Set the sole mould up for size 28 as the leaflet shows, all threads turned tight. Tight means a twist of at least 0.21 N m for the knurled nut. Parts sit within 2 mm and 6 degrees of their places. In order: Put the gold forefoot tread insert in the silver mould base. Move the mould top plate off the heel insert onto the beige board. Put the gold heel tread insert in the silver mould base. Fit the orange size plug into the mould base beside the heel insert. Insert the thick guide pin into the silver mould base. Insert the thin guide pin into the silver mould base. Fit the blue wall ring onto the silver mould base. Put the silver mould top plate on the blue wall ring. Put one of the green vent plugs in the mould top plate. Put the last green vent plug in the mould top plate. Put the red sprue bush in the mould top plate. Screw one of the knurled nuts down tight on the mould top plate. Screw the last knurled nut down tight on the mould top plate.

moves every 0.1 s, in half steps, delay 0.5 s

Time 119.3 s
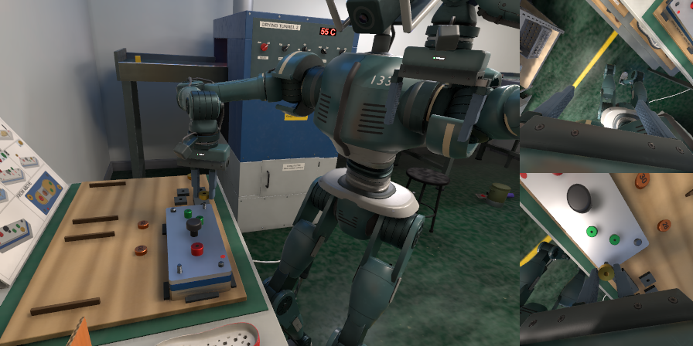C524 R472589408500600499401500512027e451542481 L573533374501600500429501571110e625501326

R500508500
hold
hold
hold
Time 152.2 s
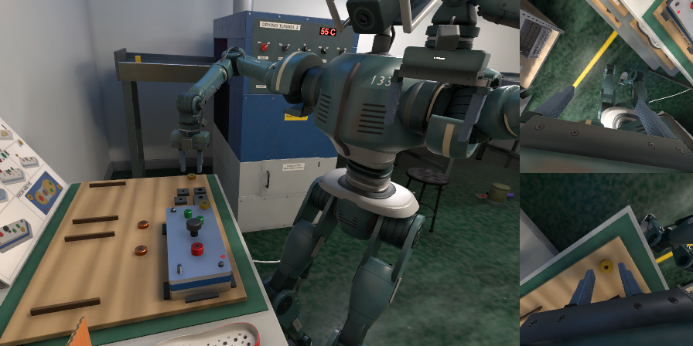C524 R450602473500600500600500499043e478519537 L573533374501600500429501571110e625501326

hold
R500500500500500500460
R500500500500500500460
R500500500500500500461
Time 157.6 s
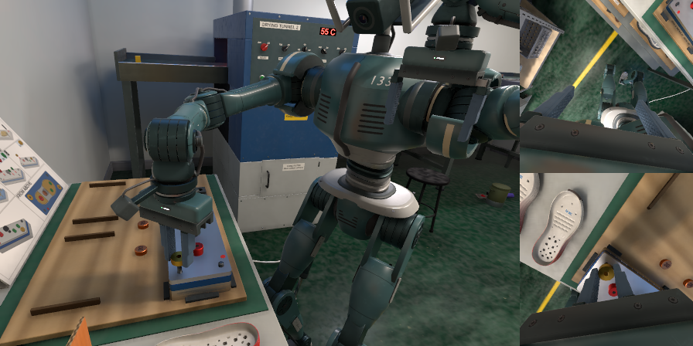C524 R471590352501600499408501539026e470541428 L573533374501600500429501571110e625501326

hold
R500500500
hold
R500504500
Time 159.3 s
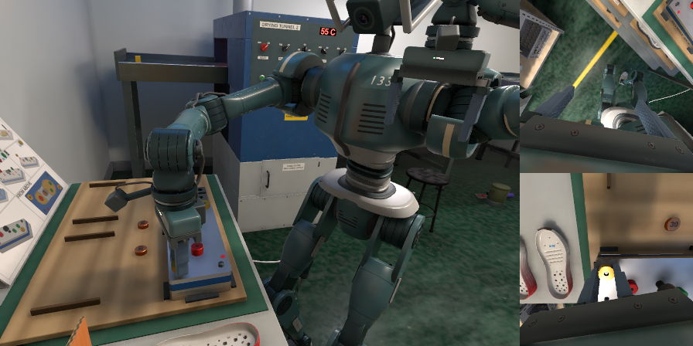C524 R471593352500600499470501595026e472545427 L573533374501600500429501571110e625502326

R501502498502616501500e509516501
R501502498500616500500
R501502498502618501500
R501502498502618501500
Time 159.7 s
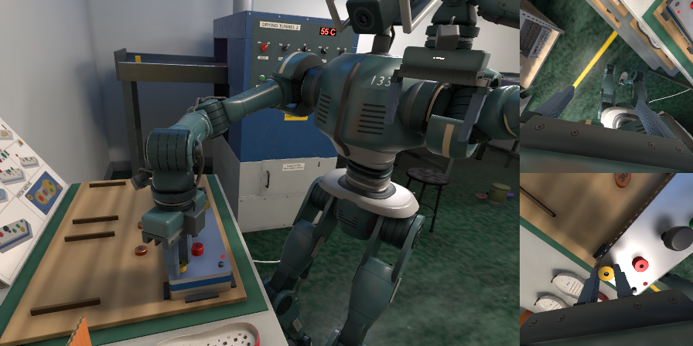C524 R471593352501600499553500585026e472546427 L573532374501600500429501571110e625502326

R501502498499618502500
R501502498499616502500e508518499
R501502498502616501500
R501502498502616501500
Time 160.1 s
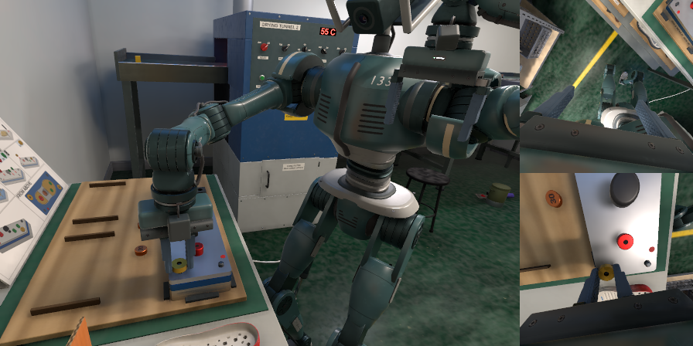C524 R471594352501600500599499516026e474549427 L573532374501600500429501571110e625501326

R501502498502618501500
R501502498502618501500e515518496
R501500498502616501500
R501500498502616501500e507506497
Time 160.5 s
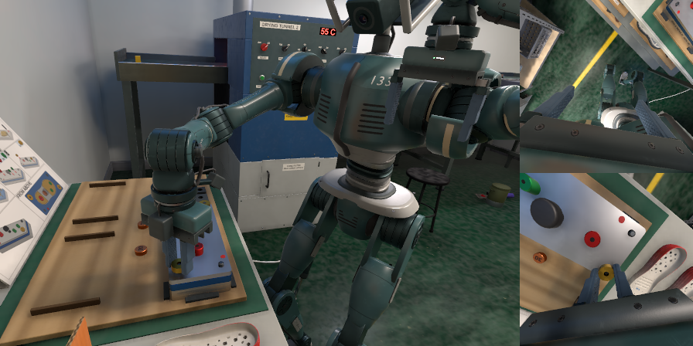C524 R471594352501600500577499436026e475552426 L573533374501600500429501571110e625502326

R501500498502618501500
R501500498502618501500e500496500
R501500498502616501500
R501500498502608501500
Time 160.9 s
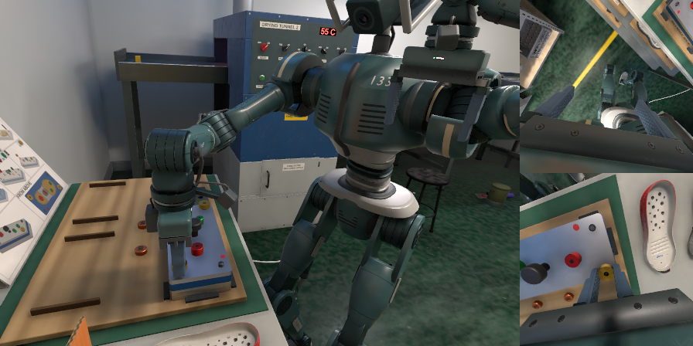C524 R471594352501600499502499400026e477555426 L573532374501600500429501571110e625502326

R501500498502570501500
hold
hold
R501500498500500500500
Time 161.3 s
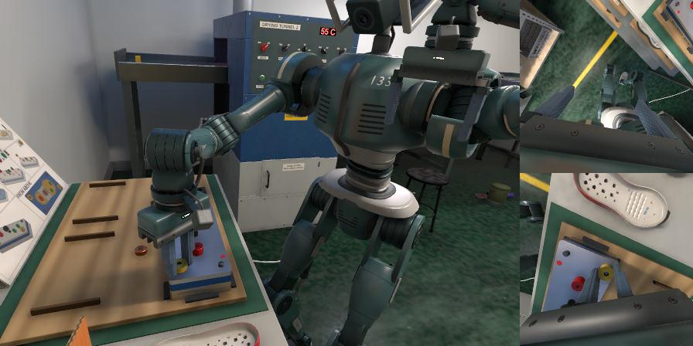C524 R471594352501600499426500433026e478555426 L573532374501600500429501571110e625501326

R501500498500492500511
R501500498500450500500
R500500500500406500500
R499500502500384497500
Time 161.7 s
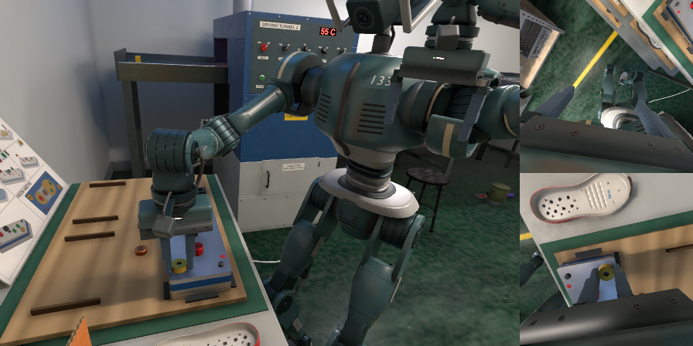C524 R471594352500600500405500469026e479556425 L573532374501600500429501571110e625501325

R500500500500380497500
R500500500500380500500
R500500500500380500500
R500500500500380500500
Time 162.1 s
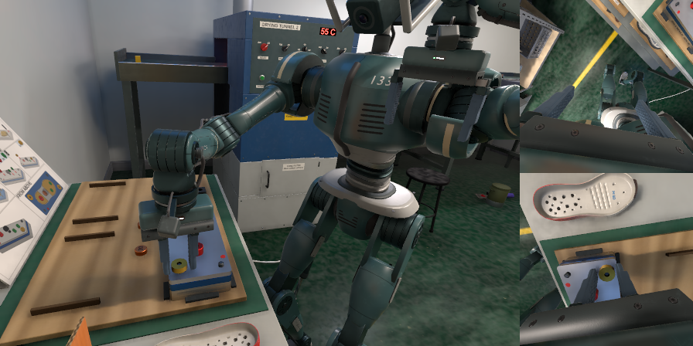C524 R471594352500600500416500446037e477555425 L573533374501600500429501571110e625501325

R500500500498378499500
R500500500498378499500
R499500502501378498500e496492502
R500500500501380498500
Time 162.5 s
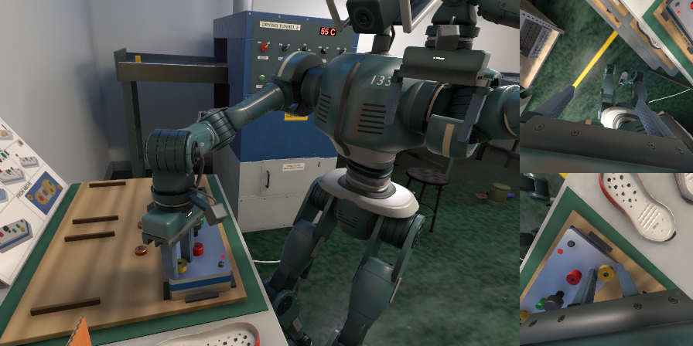C524 R471594352500600500487500401037e475551426 L573533374501600500429501571110e625501326

R500500500498380499500
R500500500498380499500
R500500500500380500500
R500500500500378500500
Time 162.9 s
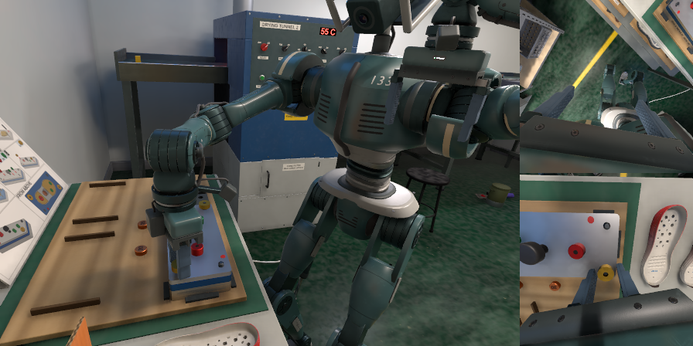C524 R471594352500600500570500428037e473548427 L573533374501600500429501571110e625501326

R500500500501380498500
R500500500500380497500
R500498500498378499500e497496498
R497500500498378499500
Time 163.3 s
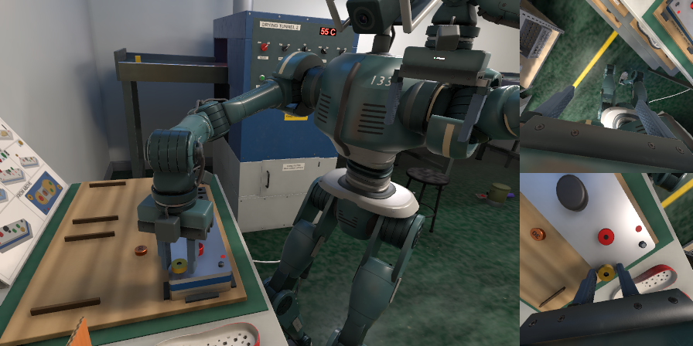C524 R471594352500600500600500509037e472546427 L573532374501600500429501571110e625501326

R500500500500378500500
R500500500500378500500
R500500500501380498500
R500500500501380498500
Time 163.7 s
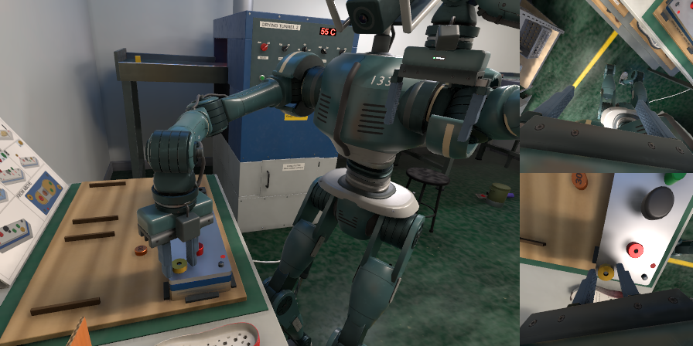C524 R471594352500600500556500583037e471544427 L573533374501600500429501571110e625501326

R501500498498378499500
R500500500498378499500
R500500500500394500478
R500500500500478500500
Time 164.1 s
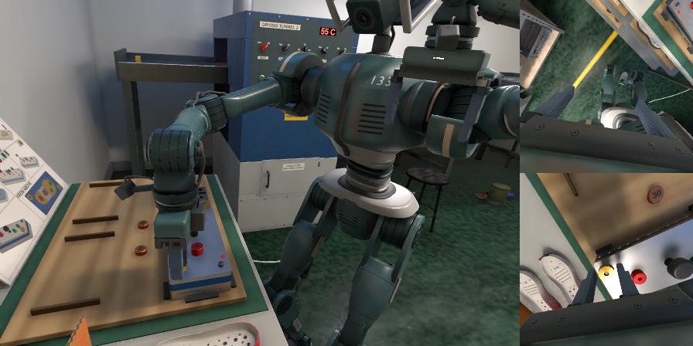C524 R471594352500600499470501595037e471542427 L573533374501600500429501571110e625501326

R500500500500568500500e502510501
R502500501502612501500
R502500501502620501500
R501500498500622500500
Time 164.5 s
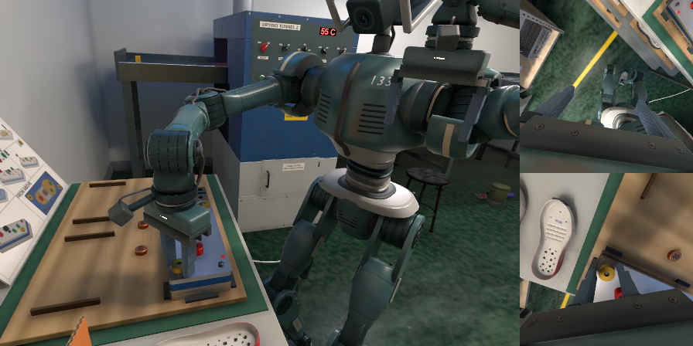C524 R471594352501600499407501538037e470540428 L573533374501600500429501571110e625501326

R500500500500622500500
R500500500499622502500
R500500500499620502500
R500500500502620501500e506512499
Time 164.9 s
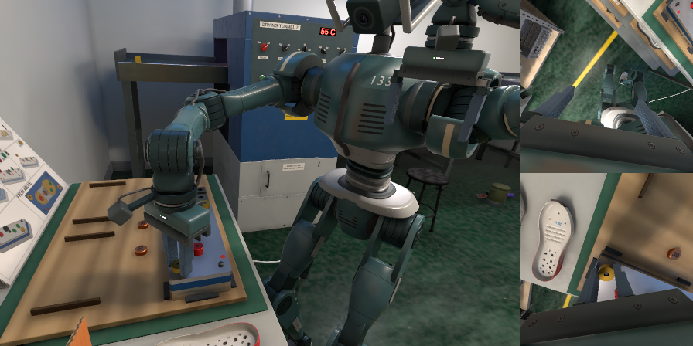C524 R471594352500600500434500575026e471541427 L573533374501600500429501571110e625501326

R501500498502622501500
R501500498500622503500
R500500500500620503500
R500498500500620500500
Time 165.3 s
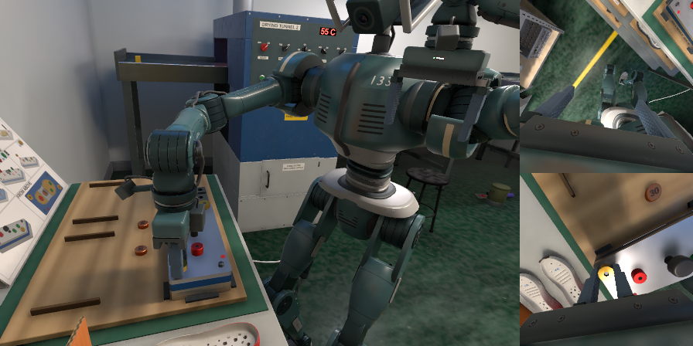C524 R471594352500600500517500598026e471543428 L573533374501600500429501571110e625501326

R501498498500620500500e508516496
R501498498500622503500
R501498498500622503500
R501498498502620501500
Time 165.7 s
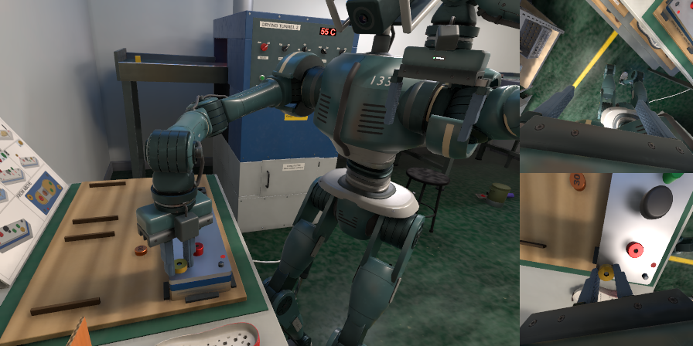C524 R471594352500600500588500548026e472545427 L573532374501600500429501571110e625501326

R501498498502620501500
R501498498502622501500
R501498498500620503500
R501498498502620501500
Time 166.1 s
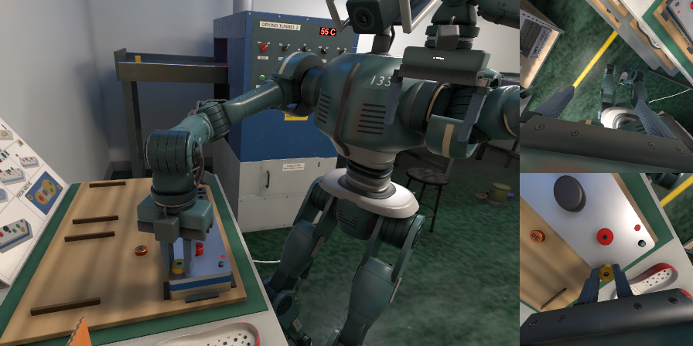C524 R471594352501600500593499462026e473548427 L573532374501600500429501571110e625501326

R501498498502622501500e513516495
R501498498502622501500
R501498498502620501500
R501498498502620501500
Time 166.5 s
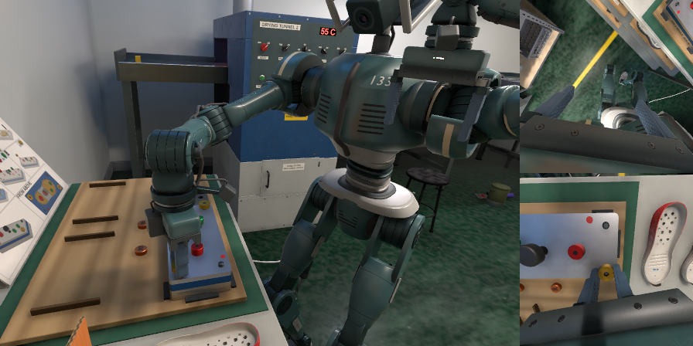C524 R471594352501600499529499404026e474550427 L573532374501600500429501571110e625501326

R501498498502614501500
R501498498500572500500
R501498498500526500500
hold
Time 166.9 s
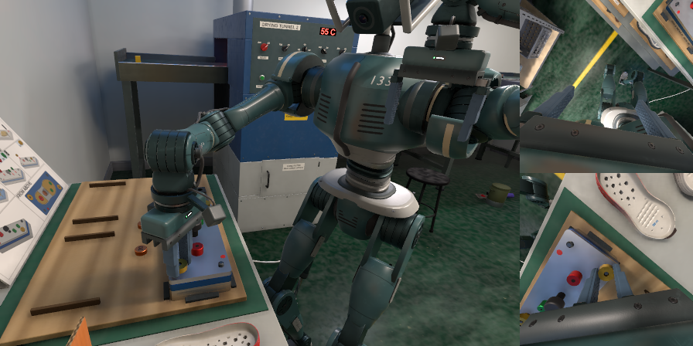C524 R471594352501600499443500417026e476554426 L573532374501600500429501571110e625501326

hold
R501498498500450500511
R501498498500400500500
R499498502500380500500e490490503
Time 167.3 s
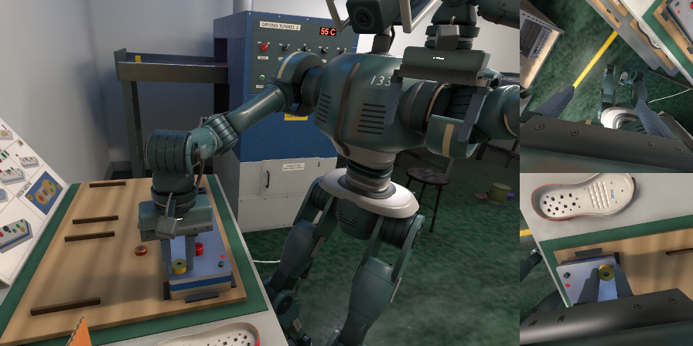C524 R471594352501600500405500468026e478555426 L573533374501600500429501571110e625501325

R499500502500380500500
R500502500501380498500
R500500500501378498500
R499500502498378499500
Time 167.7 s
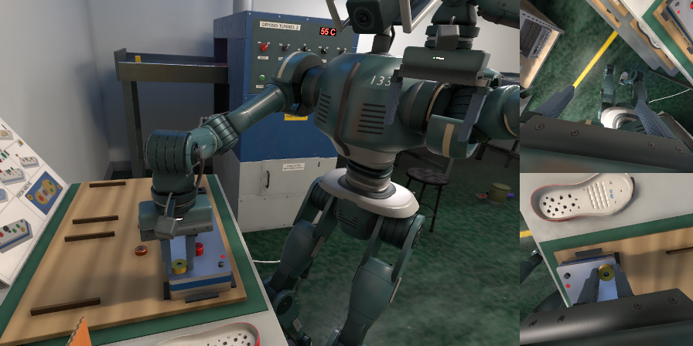C524 R471594352500600500415500447035e477554426 L573533374501600500429501571110e625501326

R499500502498380499500
R500500500500380500500
R500500500500378500500
R500500500500378497500
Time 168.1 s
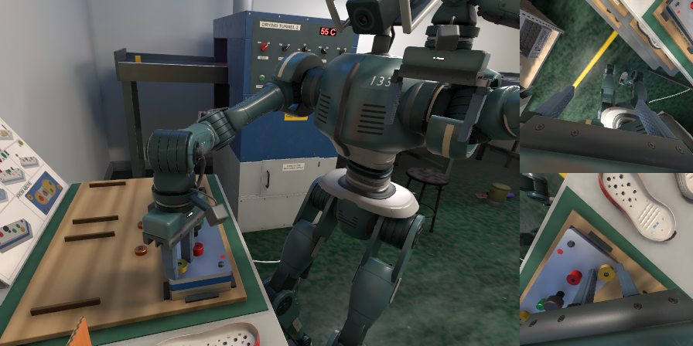C524 R471594352500600500488500401037e475551426 L573533374501600500429501571110e625502326

R500498500500380497500e497494500
R500500500500380500500
R500500500500378500500
R500500500500378500500
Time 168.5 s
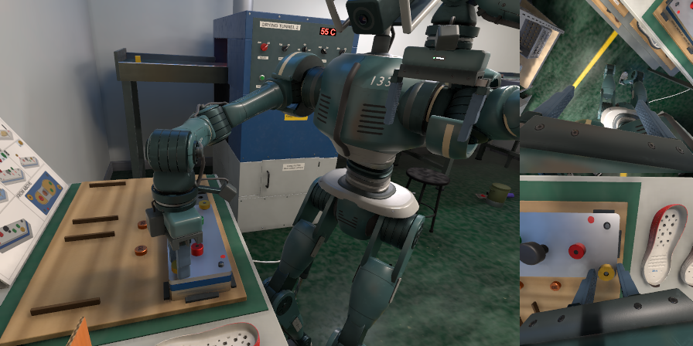C524 R472594352500600500569500428037e473548427 L573533374501600500429501571110e625502326

R500500500500380497500
R500500500500380497500
R498500499500380500500
R500500500500378500500
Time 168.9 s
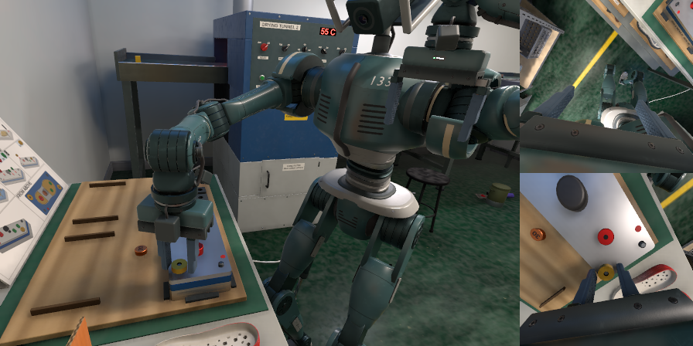C524 R471594352500600500600500509037e472546427 L573533374501600500429501571110e625502326

R500500500498378499500
R500500500500380497500
R500500500500380500500e500498500
R501500498500378500500
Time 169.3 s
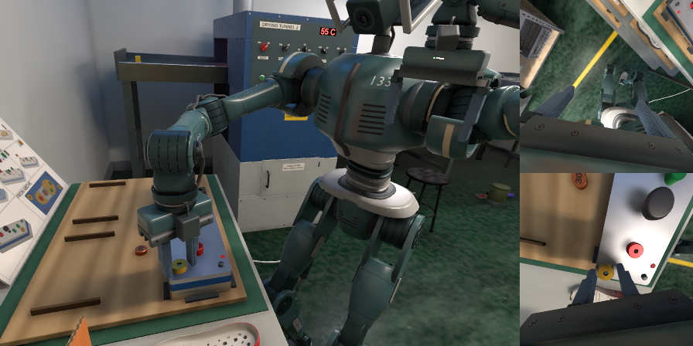C524 R471594352500600500556500583037e471543427 L573533374501600500429501571110e625502326

R500500500501378498500
R500498500501380498500
R500500500498396499478
R500500500500478500500
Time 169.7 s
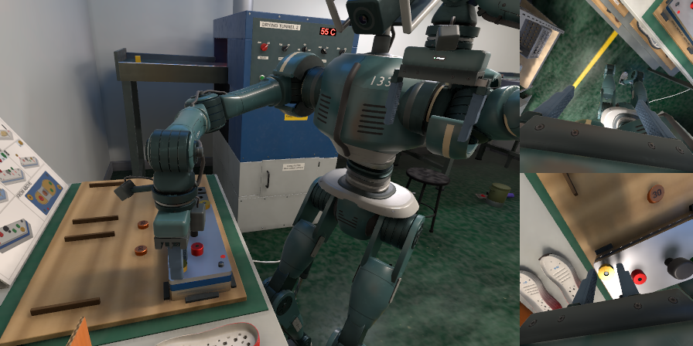C524 R471594352500600500470501595037e470542428 L573532374501600500429501571110e625502326

R499500502500568500500
R500500500500612500500
R502500501502620501500
R502500501502622501500e504514501
